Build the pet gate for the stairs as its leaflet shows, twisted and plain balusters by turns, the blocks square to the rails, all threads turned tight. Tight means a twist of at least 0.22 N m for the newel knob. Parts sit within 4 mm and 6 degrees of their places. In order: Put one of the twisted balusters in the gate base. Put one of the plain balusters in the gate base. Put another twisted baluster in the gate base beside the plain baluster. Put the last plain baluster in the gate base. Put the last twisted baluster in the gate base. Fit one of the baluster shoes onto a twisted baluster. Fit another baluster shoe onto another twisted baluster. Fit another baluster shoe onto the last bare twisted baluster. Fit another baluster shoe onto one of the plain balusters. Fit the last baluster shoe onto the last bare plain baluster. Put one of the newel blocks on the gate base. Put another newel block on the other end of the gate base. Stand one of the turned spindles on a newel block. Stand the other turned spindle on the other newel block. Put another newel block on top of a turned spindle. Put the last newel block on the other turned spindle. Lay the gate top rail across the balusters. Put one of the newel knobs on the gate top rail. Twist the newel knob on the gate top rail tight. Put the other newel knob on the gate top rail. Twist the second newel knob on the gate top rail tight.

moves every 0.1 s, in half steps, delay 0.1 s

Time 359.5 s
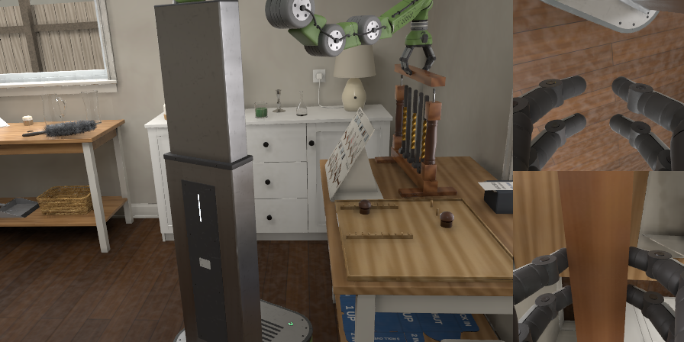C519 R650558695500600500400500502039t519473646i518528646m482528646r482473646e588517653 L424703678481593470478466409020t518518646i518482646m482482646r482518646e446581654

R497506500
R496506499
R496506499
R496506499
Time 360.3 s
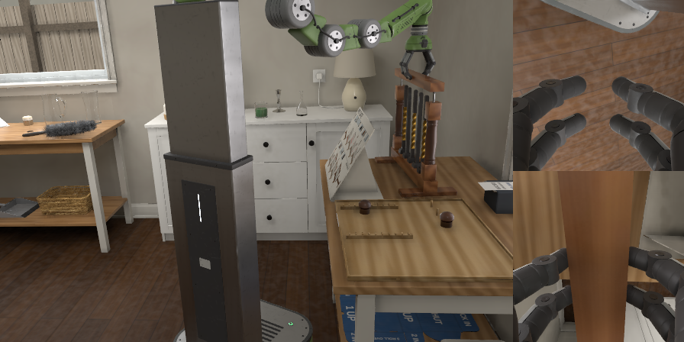C519 R650563695500600500400500503039t519473646i518528646m482528646r482473646e588520653 L424703678481593470478466409020t518518646i518482646m482482646r482518646e446581654

hold
R496494499
R496498499
R496500499
R497506497
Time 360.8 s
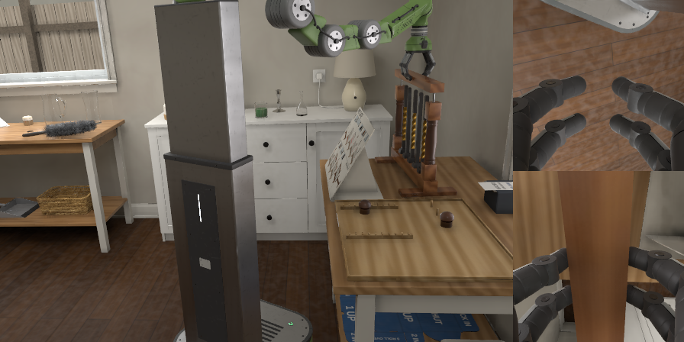C519 R650563695500600500400500503039t519473646i518528646m482528646r482473646e588520653 L424703678481593470478466409020t518518646i518482646m482482646r482518646e446581654

R497512497
R496516499
R496514499
R496508499
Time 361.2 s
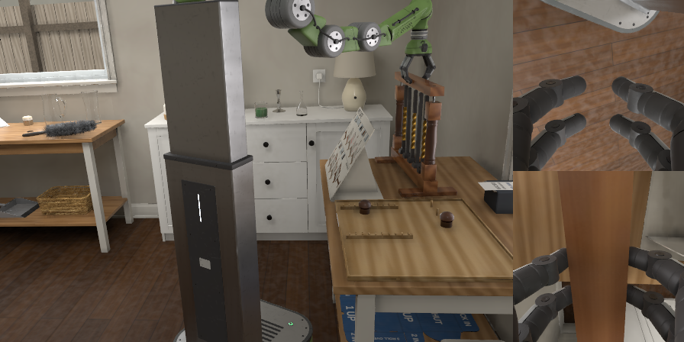C519 R650567695500600500400500503039t519473646i518528646m482528646r482473646e588522653 L424703678481593470478466409020t518518646i518482646m482482646r482518646e446581654

R497504497
hold
hold
hold
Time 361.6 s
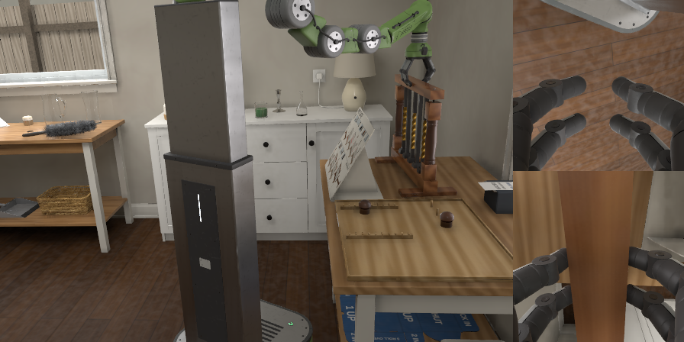C519 R650569695500600500400500503039t519473646i518528646m482528646r482473646e588524653 L424703678481593470478466409020t518518646i518482646m482482646r482518646e446581654

hold
R496496499
R496500499
R496502499
R496504499
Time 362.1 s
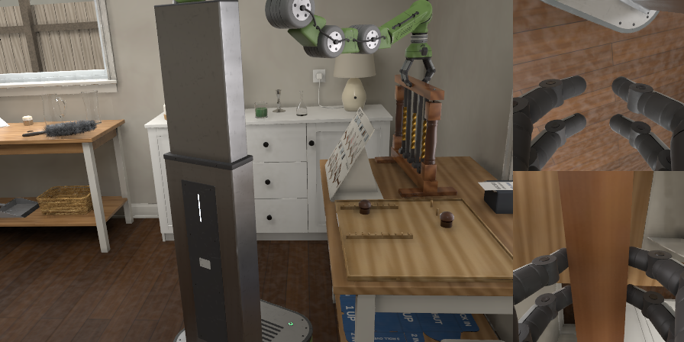C519 R650570695500600500400500503039t519473646i518528646m482528646r482473646e588524653 L424703678481593470478466409020t518518646i518482646m482482646r482518646e446581654

R496506499
R496508499
R496506499
R496504499
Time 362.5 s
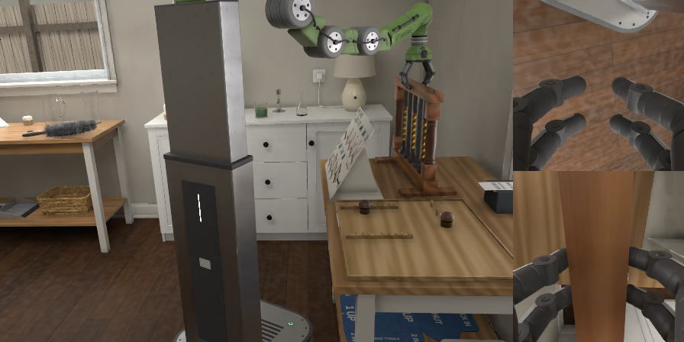C519 R650572695500600500400500503039t519473646i518528646m482528646r482473646e588525653 L424703678481593470478466409020t518518646i518482646m482482646r482518646e446581654

hold
R494498497
hold
hold
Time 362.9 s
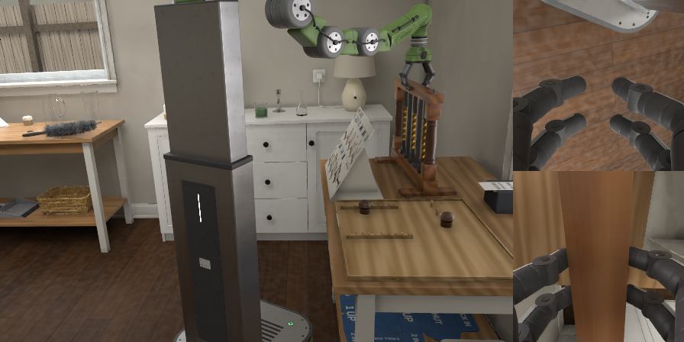C519 R650573695500600500400500503039t519473646i518528646m482528646r482473646e587526653 L424703678481593470478466409020t518518646i518482646m482482646r482518646e446581654

R497502500t500527489i500461482m500461482r500538482
Rt500513497i500481495m500481495r500519495
Rt500499500i500500501m500500501r500500501
Rt500499500i500501500m500501500r500499500
Rt500499500i500501500m500501500r500499500
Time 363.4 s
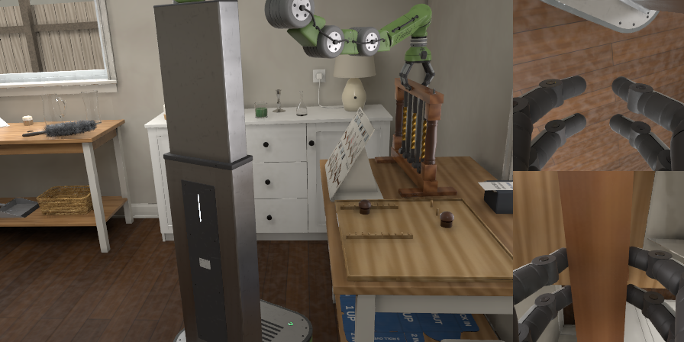C519 R650572695500600500400500503041t519472646i518529646m482529646r482472647e587526653 L423703678481593470478466409020t518518646i518482646m482482646r482518646e446581654

Rt500499499i500501499m500501499r500499499
R497500497t500497500i500503500m500503500r500497500
Rt500493500i500506500m500506500r500493500
Rt500495501r500494500
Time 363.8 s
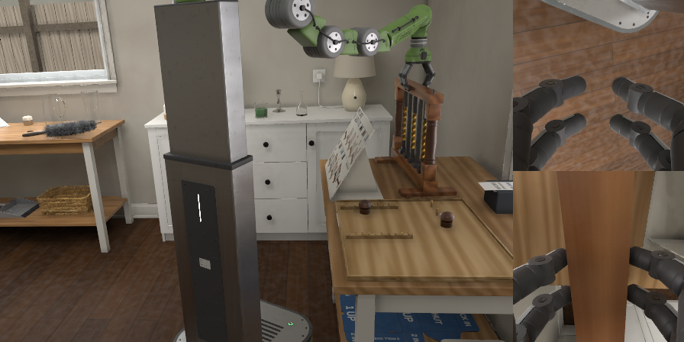C519 R650573695500600500400500503046t519469646i518531646m482531646r482469646e587526653 L424703678481593470478466409020t518518646i518482646m482482646r482518646e446581654

Rr500496500
Ri500501500m500501500r500499500
R497492500
R497486500
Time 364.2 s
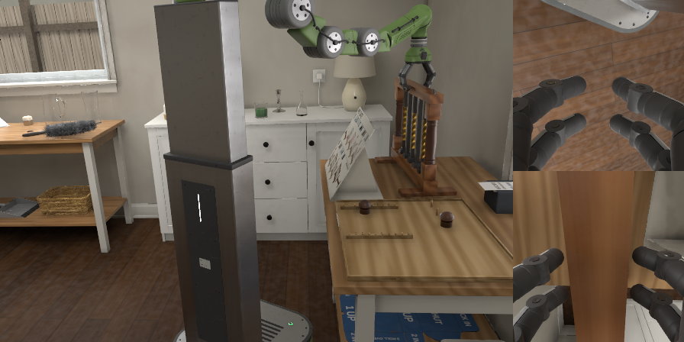C519 R650573695500600500400500503056t519464647i518536646m482536646r482464646e587526653 L424703678481593470478466409020t518518646i518482646m482482646r482518646e446581654

R498470496
R501456493
R512446481504498498500
R523446464507494498500
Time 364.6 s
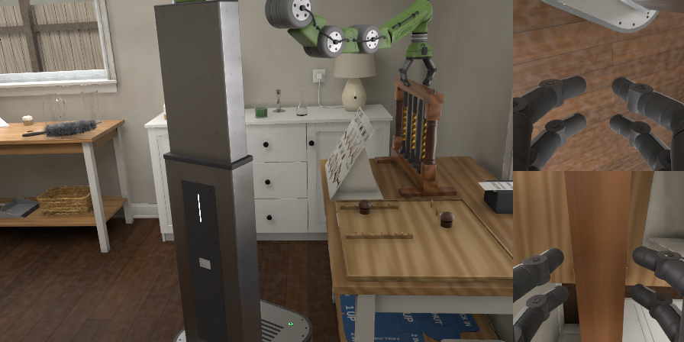C519 R651567695500600500400500503056t519464647i518536646m482536646r482464646e588523653 L424703678481593470478466409020t518518646i518482646m482482646r482518646e446581654

R538458442508494497500
R548474425508494497500
R551492411507494496500
R548502405505494494500
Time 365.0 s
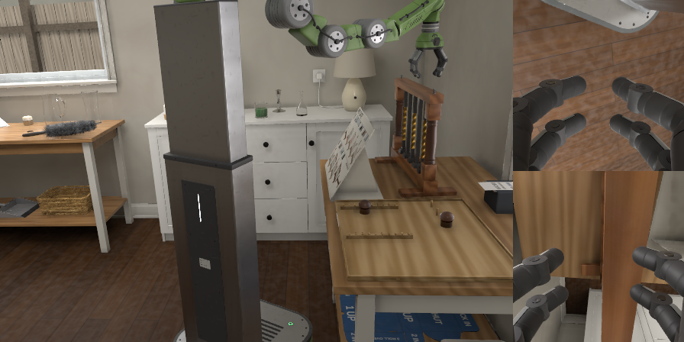C519 R659559684502600506400502499056t519464647i518536646m482536646r482464646e592519646 L423703678481593470478466409020t518518646i518482646m482482646r482518646e446581654

R542512402503494494500
R536516403501494496500
R531522403500494497500
R524530402500494497500
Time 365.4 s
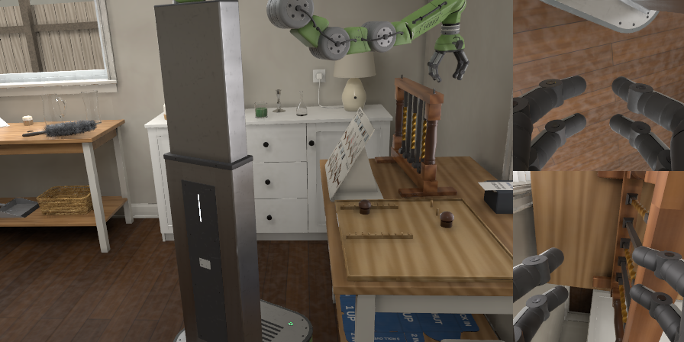C519 R669561664505599509400505495056t519464647i518536646m482536646r482464646e596522635 L424703678481593470478466409020t518518646i518482646m482482646r482518646e446581654

R518536402500496497500
R512540402500496497500
R505546404500496500500
R497552407500496503500
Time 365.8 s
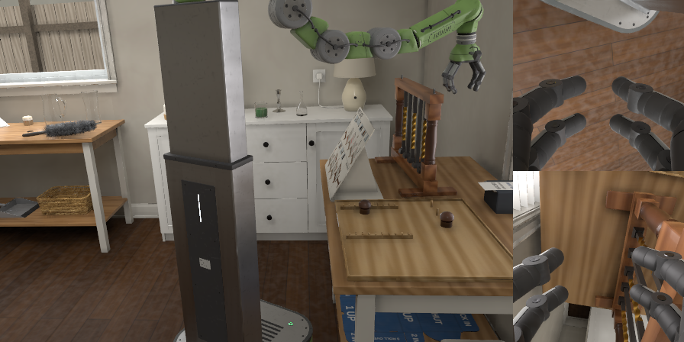C519 R674569643506599510401507491056t519464647i518536646m482536646r482464646e597527624 L424703678481593470478466409020t518518646i518482646m482482646r482518646e446581654

R490558411500496503500
R485564417502496504500
R478568421502498504500
R471568426500498506500
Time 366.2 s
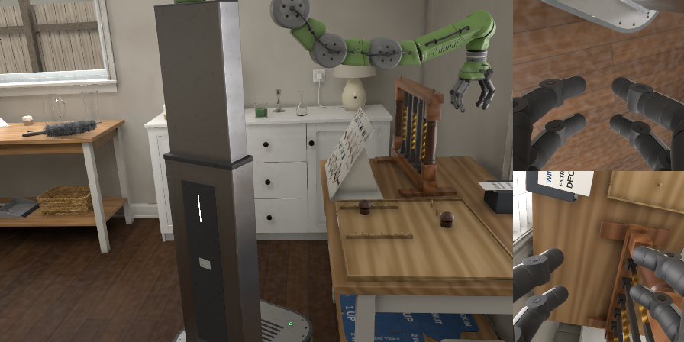C519 R673582624503599511401504488056t519464647i518536646m482536646r482464646e595534614 L424703678481593470478466409020t518518646i518482646m482482646r482518646e446581654

R464572430500498506500
R461574433500498506500
R457576435500500506500
R454574435500500506500
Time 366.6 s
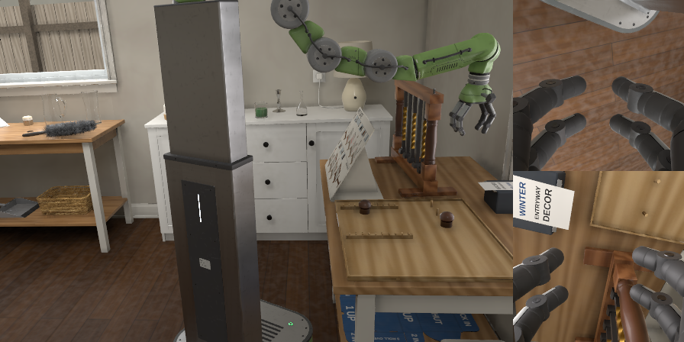C519 R666598609498599512401500487056t519464647i518536646m482536646r482464646e590543606 L424703678481593470478466409020t518518646i518482646m482482646r482518646e446581654

R454570435
R454570432497500500500
R451568432494502497500
R451566432491504497500
